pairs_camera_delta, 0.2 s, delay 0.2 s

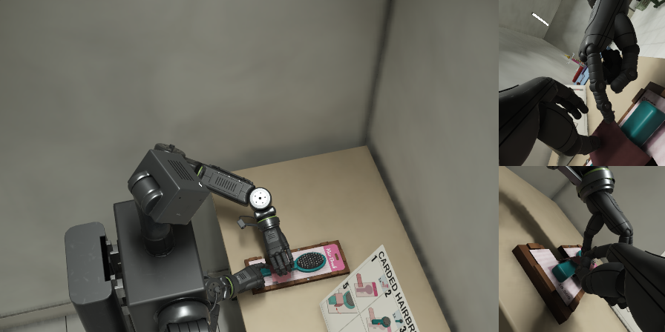R 23 330 1935, 40 42 81, 72 -70 1, 0, tips 28 66 80, 24 90 103, 4 34 54, -8 31 50, -18 32 46. L 89 291 1929, 35 85 40, -7 -40 91, 33, tips 12 -16 105, 18 -61 105, 4 -61 105, -11 -62 102, -23 -64 92. Base. Camera 1762, -1 -62 -79

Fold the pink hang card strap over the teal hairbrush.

R: position x=+9 y=+1 z=+10 thumb thumb_x=+0 thumb_y=+0 thumb_z=+0 index index_x=+0 index_y=+2 index_z=-1 middle middle_x=+0 middle_y=+0 middle_z=+0 ring ring_x=+0 ring_y=+1 ring_z=-1 little little_x=+0 little_y=+0 little_z=+0 | L: position x=-1 y=-5 z=-1 rotation rx=+3.8 ry=-1.6 rz=+0.0 grip=+8 thumb thumb_x=+0 thumb_y=+4 thumb_z=+0 index index_x=+0 index_y=-4 index_z=+0 middle middle_x=+0 middle_y=-4 middle_z=+0 ring ring_x=+0 ring_y=-4 ring_z=+0 little little_x=+0 little_y=-4 little_z=+0 | base forward=+0 left=+0 turn_left=+0.0
